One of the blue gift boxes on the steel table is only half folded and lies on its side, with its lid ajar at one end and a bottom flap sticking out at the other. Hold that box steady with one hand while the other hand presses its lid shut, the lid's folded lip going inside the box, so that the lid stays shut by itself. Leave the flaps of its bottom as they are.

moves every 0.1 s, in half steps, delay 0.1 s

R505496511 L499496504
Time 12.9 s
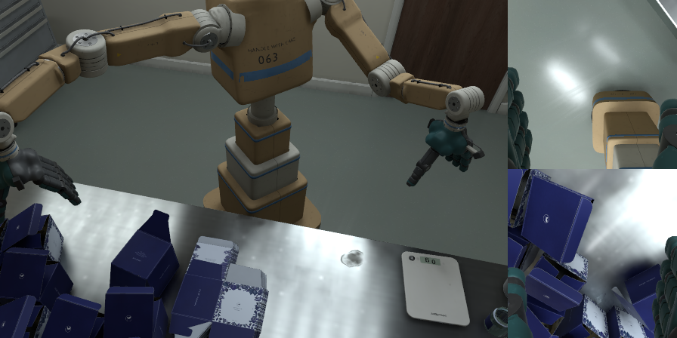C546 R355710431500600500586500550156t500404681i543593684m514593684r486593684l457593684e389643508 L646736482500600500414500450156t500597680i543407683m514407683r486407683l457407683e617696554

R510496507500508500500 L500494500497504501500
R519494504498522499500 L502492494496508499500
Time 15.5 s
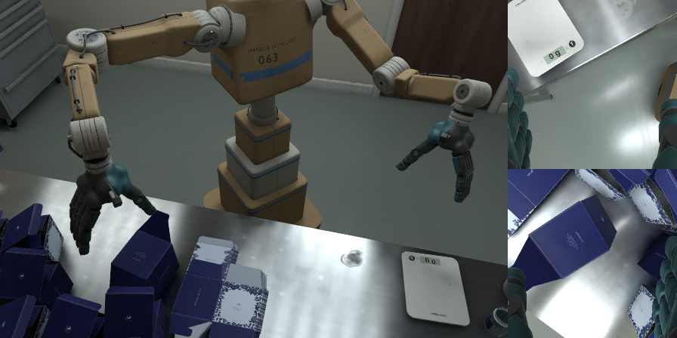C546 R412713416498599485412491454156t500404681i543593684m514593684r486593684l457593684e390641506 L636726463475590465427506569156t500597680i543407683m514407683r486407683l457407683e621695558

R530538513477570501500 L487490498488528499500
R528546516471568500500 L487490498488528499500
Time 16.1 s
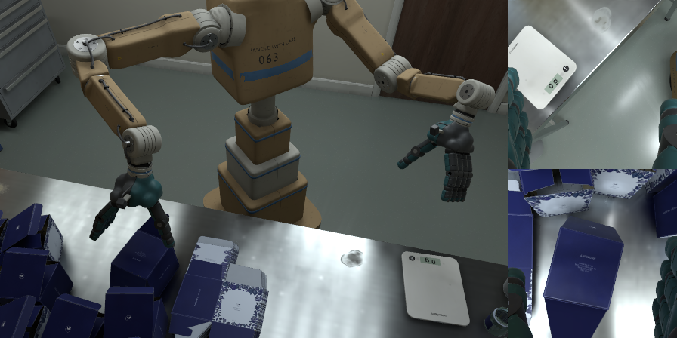C546 R422728418481591464404490525156t500404681i543593684m514593684r486593684l457593684e388647509 L632724461465586463451517586156t500597680i543407683m514407683r486407683l457407683e622694557

R508510513486514495500 L494494501496508499500
R502500511495506497500
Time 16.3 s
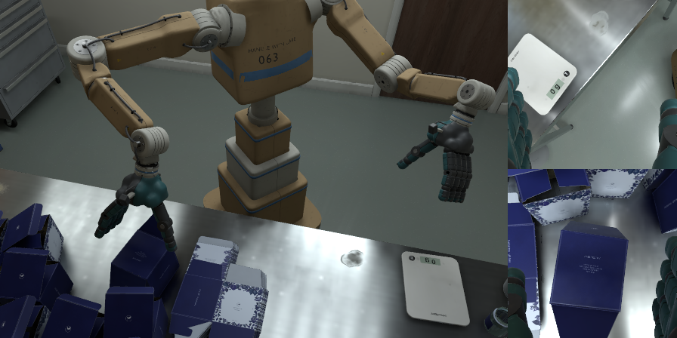C546 R423730420480589458406494533156t500404681i543593684m514593684r486593684l457593684e387649511 L631724461464585463455519587156t500597680i543407683m514407683r486407683l457407683e622694557

hold
hold
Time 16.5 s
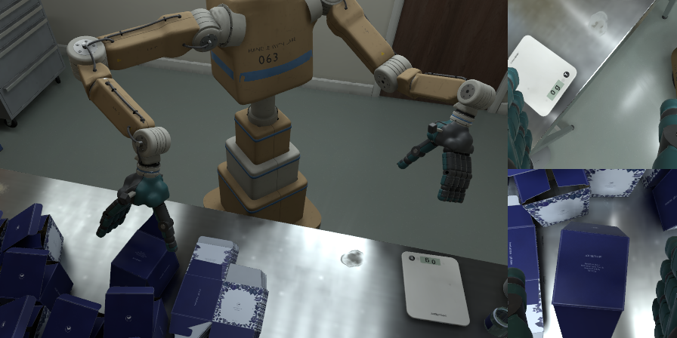C546 R423731420480588458406495535156t500404681i543593684m514593684r486593684l457593684e387650511 L631724461463585463456519588156t500597680i543407683m514407683r486407683l457407683e622693557

hold
hold
hold
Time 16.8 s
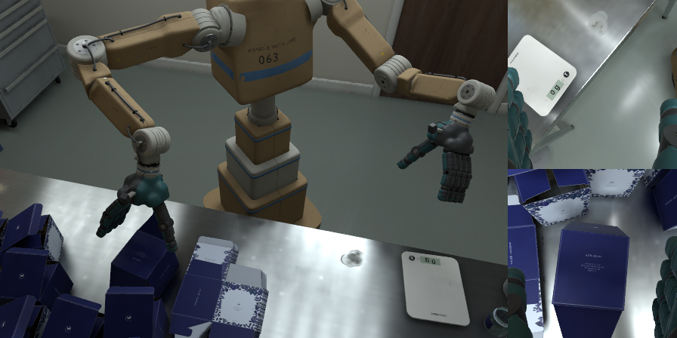C546 R424731420480588458406495534156t500404681i543593684m514593684r486593684l457593684e387649511 L631724461463585463456519588156t500597680i543407683m514407683r486407683l457407683e622694557

R495490507 L500496507
R493488510 L500494507
R495490511499500502500
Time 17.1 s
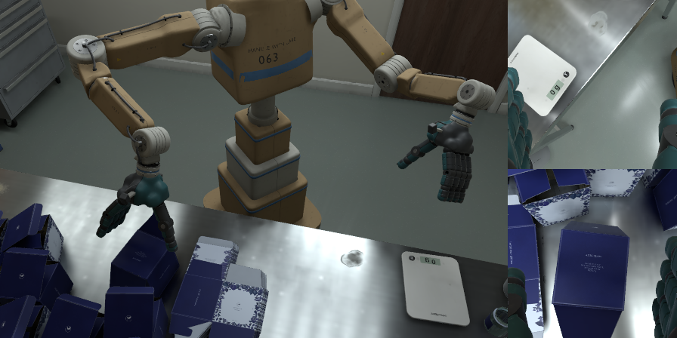C546 R423731420480588458406495534156t500404681i543593684m514593684r486593684l457593684e387648511 L630724461463585463456519588156t500597680i543407683m514407683r486407683l457407683e622694557

L501496506
hold
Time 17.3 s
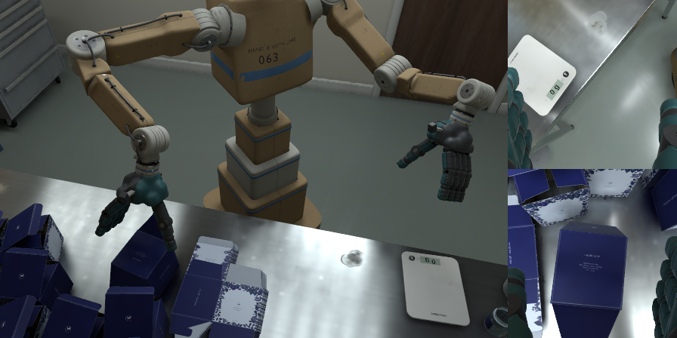C546 R423730420480588458406495534156t500404681i543593684m514593684r486593684l457593684e387645511 L631723461463585463456519588156t500597680i543407683m514407683r486407683l457407683e622694557

hold
R494510498501504498500t500502500i500498500m500498500r500498500l500498500
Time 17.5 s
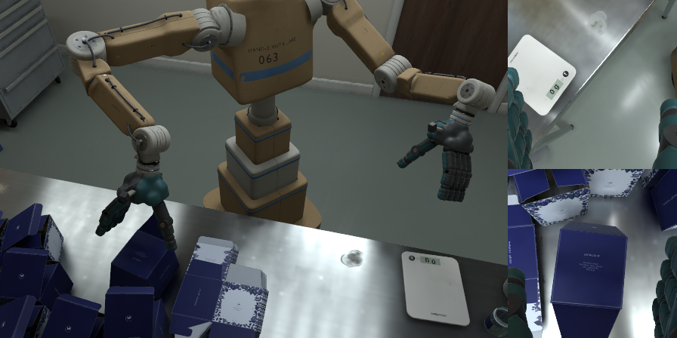C546 R423730420479588458406495534156t500404681i543593684m514593684r486593684l457593684e387646511 L631723462463585463456519588156t500597680i543407683m514407683r486407683l457407683e622694557

R490530493502510497500t500505500i500495500m500495500r500495500l500495500
R490552490505514496500
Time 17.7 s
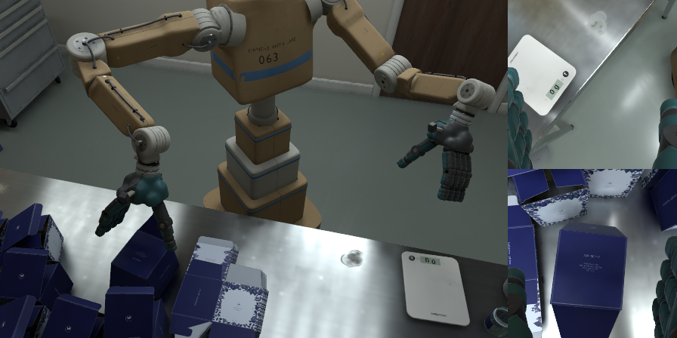C546 R423731420479588458407495536156t500404681i543593684m514593684r486593684l457593684e387650511 L631723462463585463456519588156t500597680i543407683m514407683r486407683l457407683e622694557

R492564487507514497500t500504500i500496500m500496500r500496500l500496500
R495570489505512496500t500504500i500496500m500496500r500496500l500496500
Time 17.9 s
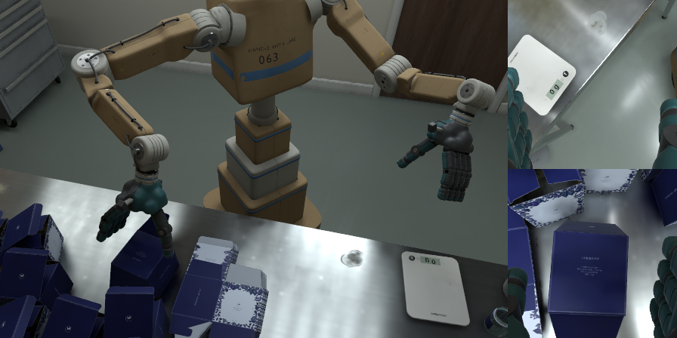C546 R421737418479590461409496540155t500408681i543589684m514589684r486589684l457589684e387664511 L631723462463585463456519588156t500597680i543407683m514407683r486407683l457407683e622694557

R497566493503510499500i500496500m500496500r500496500l500496500
R497556498500506500500t500503500i500496500m500496500r500496500l500496500
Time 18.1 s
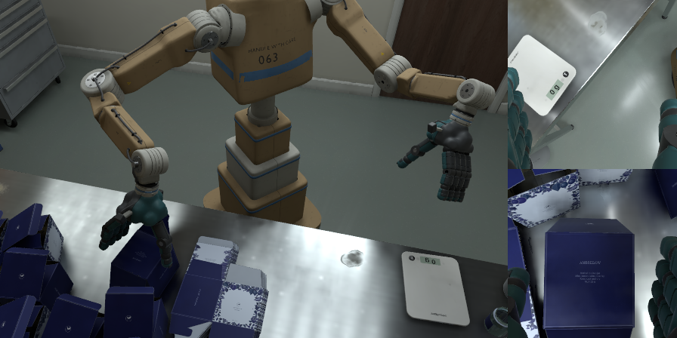C546 R421745416479591465410496544151t500410681i543587684m514587684r486587684l457587684e391678511 L630724461464585463456519588156t500597680i543407683m514407683r486407683l457407683e622694557

R499544502t500503499i500496499m500496499r500496499l500496499
R498530503t500503499i500496499m500496499r500496499l500496499
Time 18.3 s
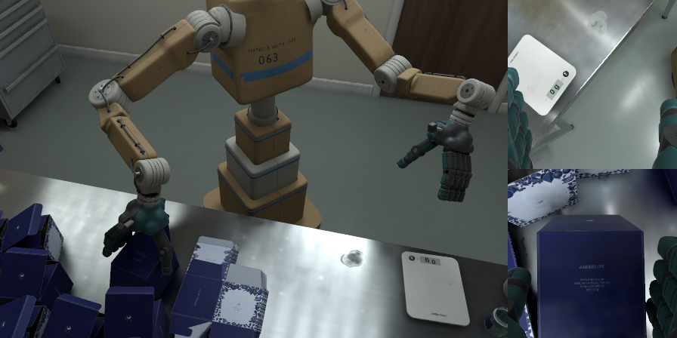C546 R421752415478591466411496546146t500412681i543584684m514584684r486584684l457584684e394686511 L631724461464585463456519588156t500597680i543407683m514407683r486407683l457407683e622694557

R499518502499500502500t500503499i500496500m500496500r500496500l500496500
R499508502t500504499i500495500m500495500r500495500l500495500
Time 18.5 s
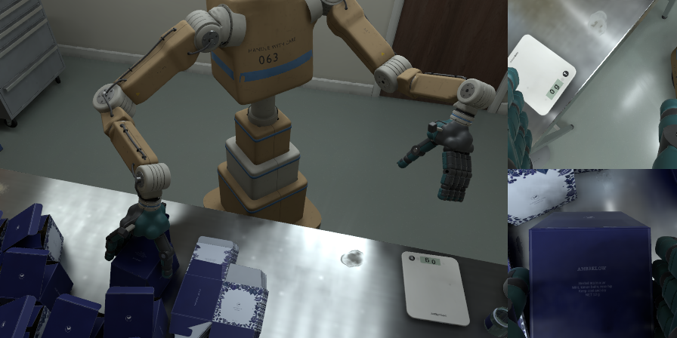C546 R420756415478591466412496547141t500414681i543581683m514581683r486581683l457581683e395689512 L631723462463585463456519588156t500597680i543407683m514407683r486407683l457407683e622694557

Rt500504500i500494500m500494500r500494500l500494500
Rt500505500i500495500m500495500r500495500l500495500
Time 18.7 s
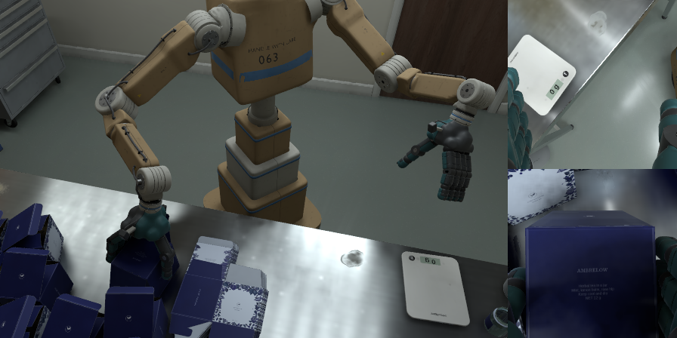C546 R420758415478591466412496546137t500416680i543579683m514579683r486579683l457579683e396691512 L631723462463585463456519588156t500597680i543407683m514407683r486407683l457407683e622694557

Rt500505500i500495500m500495500r500495500l500495500
Rt500505500i500495500m500495500r500495500l500495500
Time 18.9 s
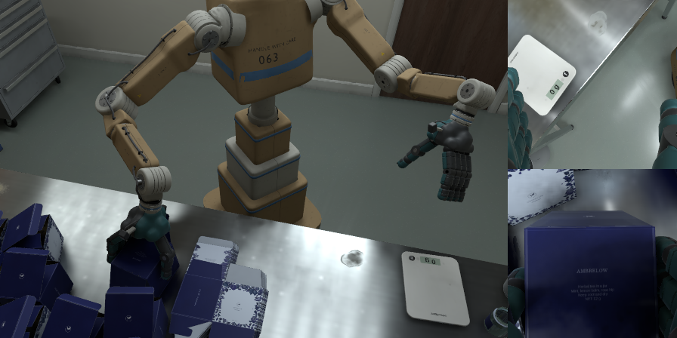C546 R420758415478591466412496546131t500418680i543575683m514575683r486575683l457575683e396691512 L631723461463585463456519588156t500597680i543407683m514407683r486407683l457407683e622694557

Rt500505500i500495500m500495500r500495500l500495500
R502496501t500504500i500495500m500495500r500495500l500495500
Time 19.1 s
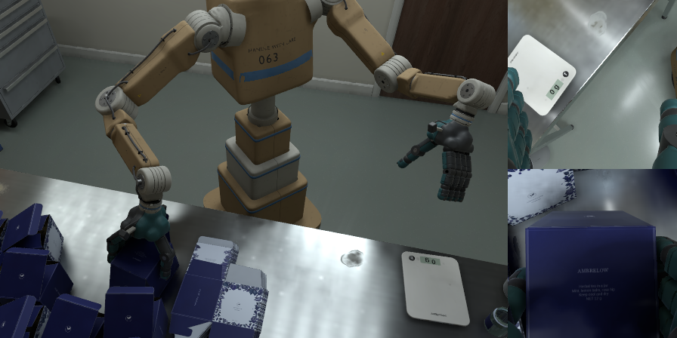C546 R420758415478591466412496546125t500421681i543572683m514572683r486572683l457572683e396691512 L631723462463585463456519588156t500597680i543407683m514407683r486407683l457407683e622694557

Rt500499500i500494500m500499500r500499500l500494500
R502496501i500494500m500501500l500494500
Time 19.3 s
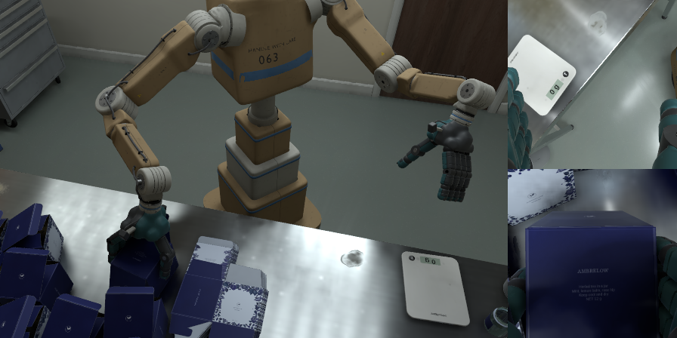C546 R420758415478591465412496546122t500423680i543570683m514570683r486570683l457570683e396691512 L631723462463585463456519588156t500597680i543407683m514407683r486407683l457407683e622694557

Ri500494500l500499500
hold
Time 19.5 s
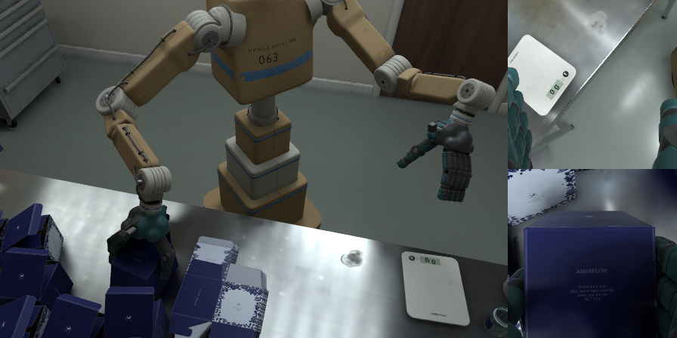C546 R421758415478591466412496547122t500421680i543569683m514569683r486569683l457569683e397691512 L631723462463585463456519588156t500597680i543407683m514407683r486407683l457407683e622694557

hold
Lt500492504i500504502m500504502r500504502l500504502
Lt500463512i500523509m500523509r500523509l500523509
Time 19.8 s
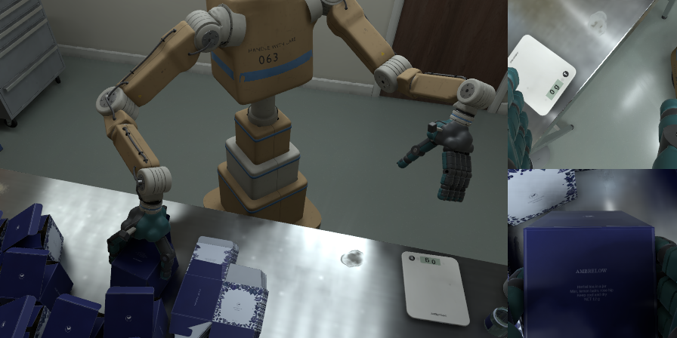C546 R421758415478591466412496547122t500421680i543569683m514569683r486569683l457569683e397692512 L631723462463585463456519588156t500596680i543407683m514407683r486407683l457407683e622694557

Lt500420512i500550513m500550513r500550513l500550513
Rt500501500i500499500m500499500r500499500l500499500 Lt500385494i500564510m500564510r500564510l500564510
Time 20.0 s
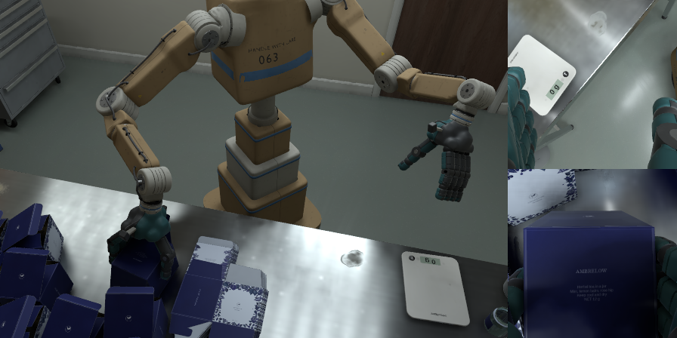C546 R421758415478591466412496547122t500421680i543569683m514569683r486569683l457569683e397692512 L631723462463585463456519588136t500581687i543419689m514419689r486419689l457419689e622694557

Rt500503501i500498501m500498501r500498501l500498501 Lt500382472i500555504m500555504r500555504l500555504
Li500531500m500531500r500531500l500531500
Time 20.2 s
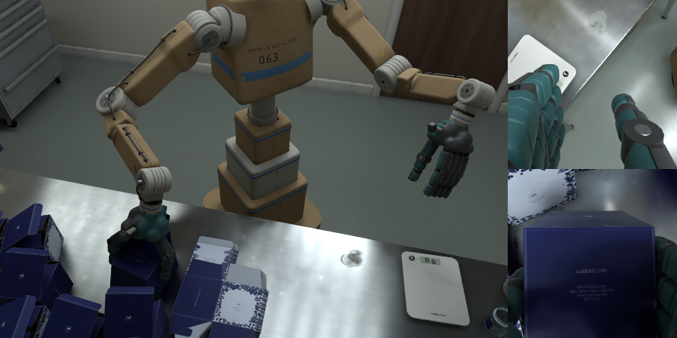C546 R421758415478591466412496547122t500421680i543569683m514569683r486569683l457569683e397692512 L631724462463585463456519588035t500521694i543460697m514460697r486460697l457460697e622694557

Ri500498500m500498500r500498500l500498500 Li500512499m500512499r500512499l500512499
L501496503t500475485i500509499m500509499r500509499l500509499
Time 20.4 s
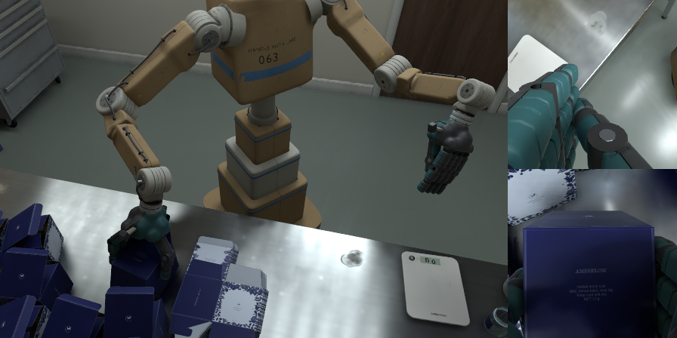C546 R421758415477591466412496547121t500421681i543568684m514568684r486568684l457568684e397692512 L631723462463585463456519588000t500483683i543471697m514471697r486471697l457471697e622694557

Lt500485490i500516492m500516493r500516493l500516492
Rt500503500 Lt500501495i500521475m500520475r500520475l500521475
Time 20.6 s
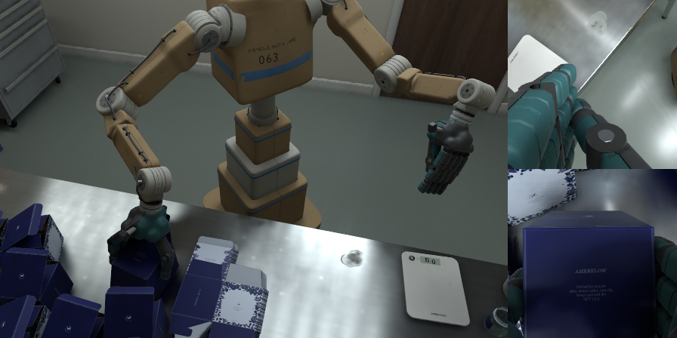C546 R421758415478591466412496547121t500421681i543568683m514568683r486568683l457568683e397692512 L631723461463585463456519588000t500483682i543471697m514471697r486471697l457471697e622694557

Lt500514496i500523455m500520457r500520457l500523455
Lt500516497i500517452m500515454r500515454l500517452
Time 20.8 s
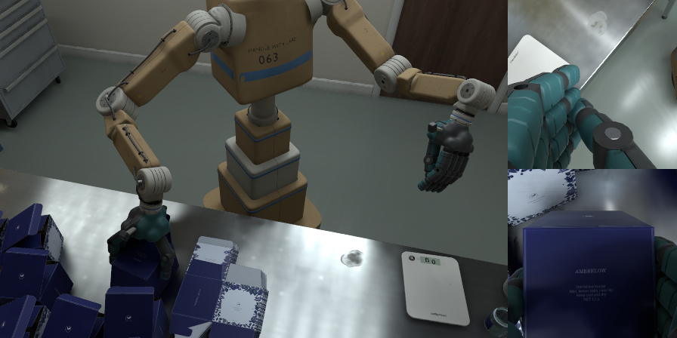C546 R421758415478591465412496547120t500421680i543568683m514568683r486568683l457568683e397692512 L631723461463585463456519588000t500483681i543474689m514474689r486474689l457474689e622694557

Li500519462m500517463r500517463l500519462
Lt500519506i500521472m500516477r500516477l500520472
